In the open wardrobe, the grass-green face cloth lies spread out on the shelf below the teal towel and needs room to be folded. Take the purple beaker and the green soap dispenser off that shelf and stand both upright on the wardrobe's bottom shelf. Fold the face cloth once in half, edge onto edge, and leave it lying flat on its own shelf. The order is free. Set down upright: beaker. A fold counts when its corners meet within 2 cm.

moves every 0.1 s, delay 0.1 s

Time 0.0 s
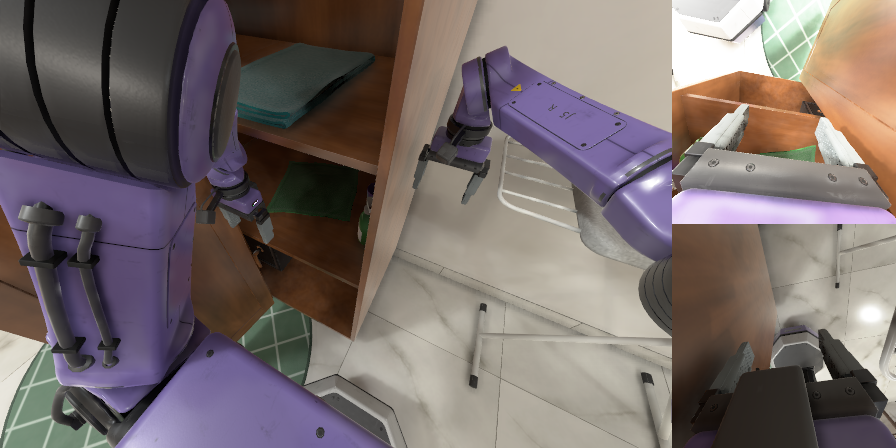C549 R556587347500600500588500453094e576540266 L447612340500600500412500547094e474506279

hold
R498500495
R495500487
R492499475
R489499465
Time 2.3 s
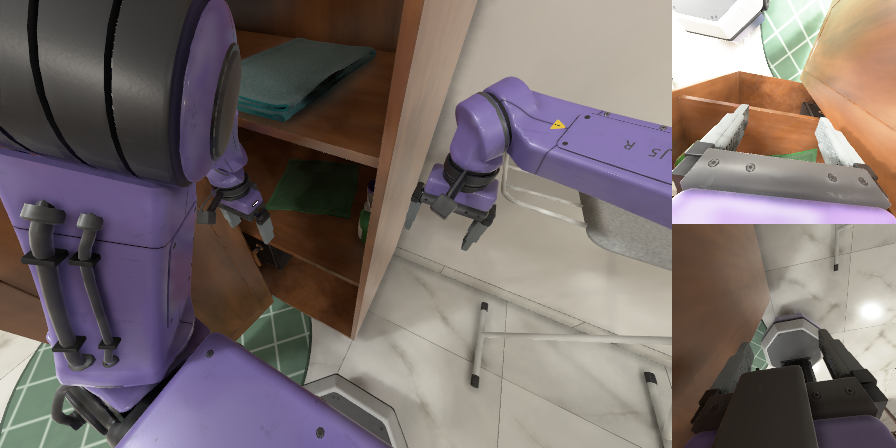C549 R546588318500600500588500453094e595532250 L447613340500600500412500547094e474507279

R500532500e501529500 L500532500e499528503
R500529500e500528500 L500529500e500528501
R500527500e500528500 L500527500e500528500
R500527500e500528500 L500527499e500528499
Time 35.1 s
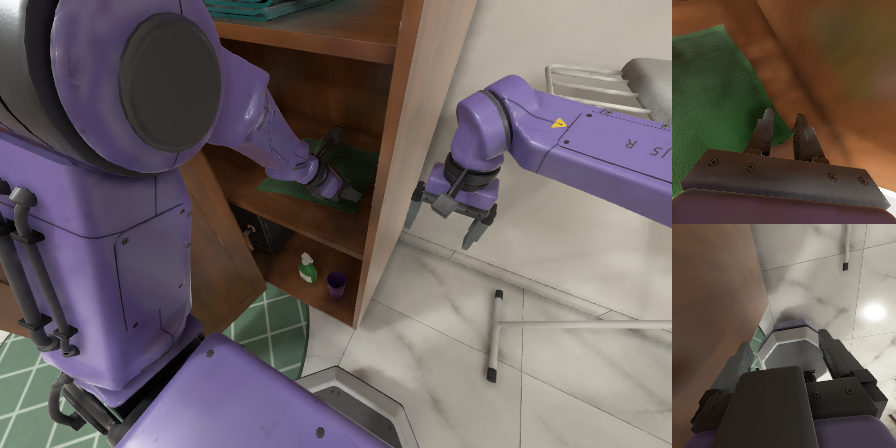C549 R546587318500600500588500453094e595532250 L509597366563569537551500414030e469506283

L465497567502483496500e492512537
L462502568502482496500e493515539
L461505567502481496500e492517540
L459507568503481496500e491520540
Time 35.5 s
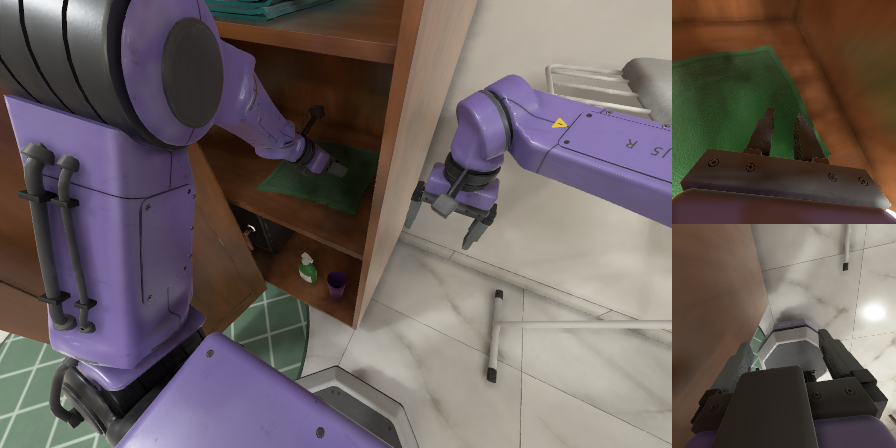C549 R546587318500600500588500453094e595532250 L499596387558565548565498424030e466510295

L459508567503481496500e490523539
L459508567504481496500e490525538
L459508567504481496500e491527537
L458507568505480497500e492530536
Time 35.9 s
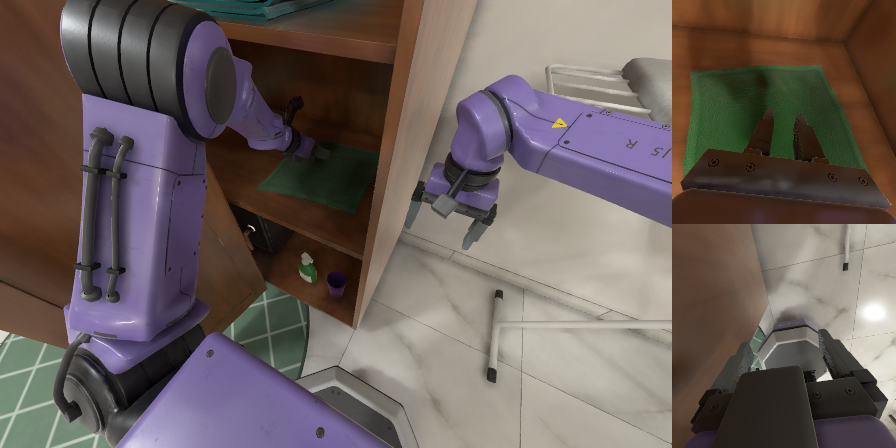C549 R546587318500600500588500453094e595532250 L486598408550561561579497439030e463517307

L459506567506480498500e494532535
L462504564507481499500e496533531
L466502558507483500500e498532527
L473501546506486500500
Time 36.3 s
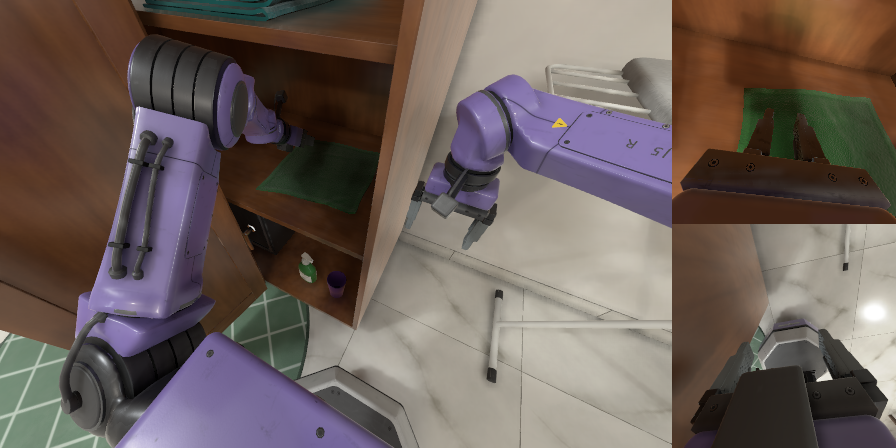C549 R546587318500600500588500453094e595532250 L473600429537556574590498456030e461528318

L480500534504489501500
L489500519503493500500
hold
L499500503
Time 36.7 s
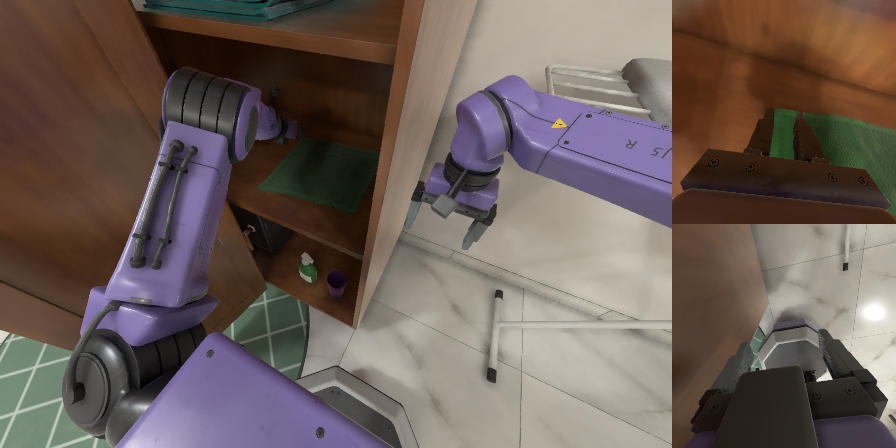C549 R546587318500600500588500453094e595532250 L467600440528553580594500467030e461533322

hold
hold
hold
L502504507500499500500
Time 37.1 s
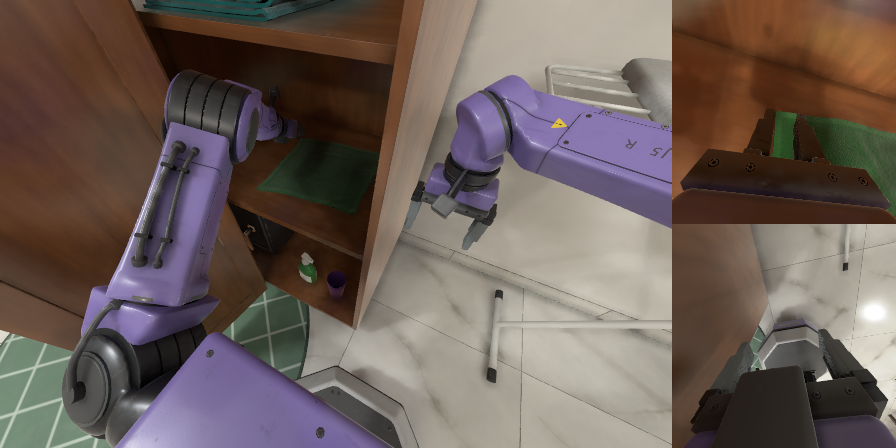C549 R546587318500600500588500453094e595532250 L467600441528553580594500467030e461533322

L503509514500498500500
L505515521500496500500
L505519523500496500500
L505520520500496500500
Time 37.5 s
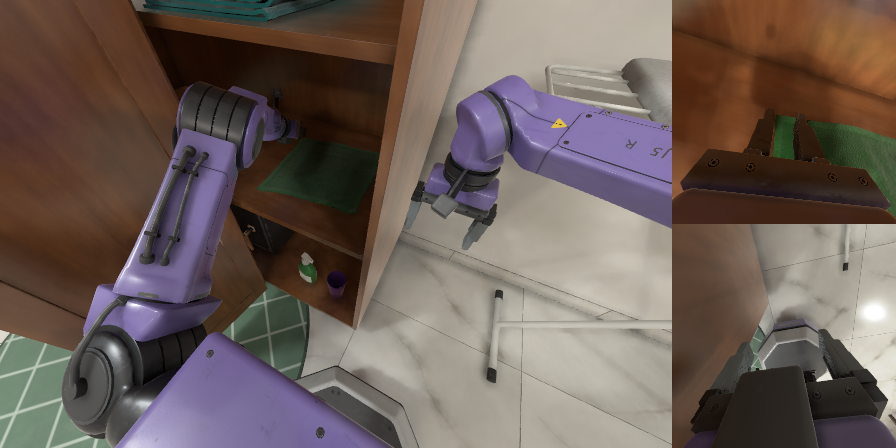C549 R546587318500600500588500453094e595532250 L468604446525553581595500470030e462540325

L503520515
L502519509
L501517506
L501511503
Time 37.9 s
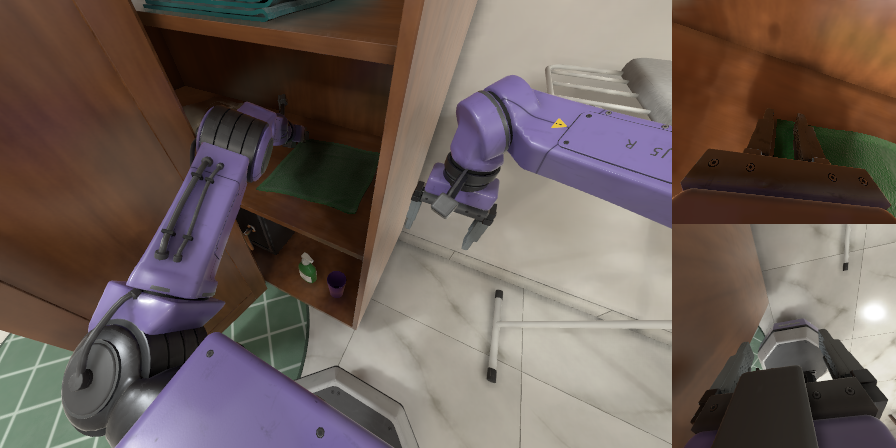C549 R546587318500600500588500453094e595532250 L469610450524553581596500472030e462547329

hold
hold
L500505500
hold
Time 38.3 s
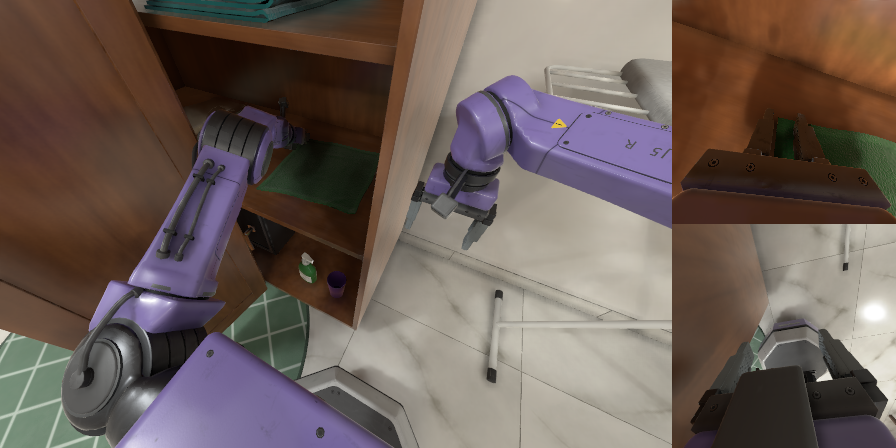C549 R546587319500600500588500453094e595532251 L469611451524552582596500472030e462548329

hold
L500505500499500501493
Le505503500
L499505500499500501493
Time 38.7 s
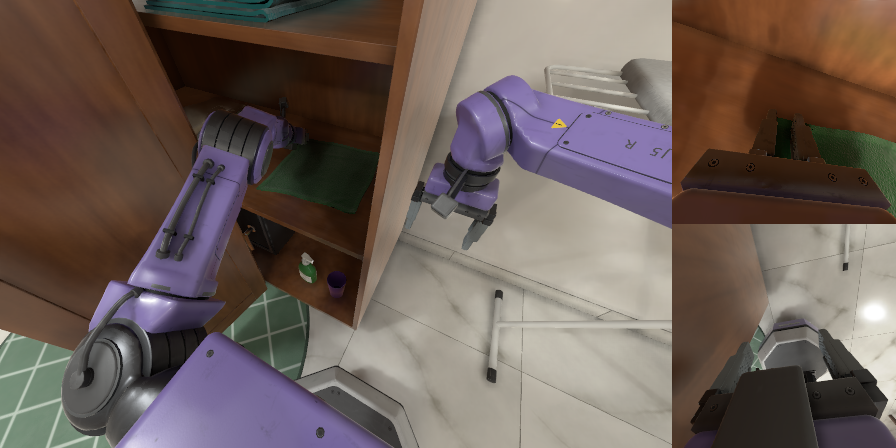C549 R546587319500600500588500453094e595532251 L469611451524552582596500472023e462548329

hold
L499505500500500501494
hold
L499505500500499500496
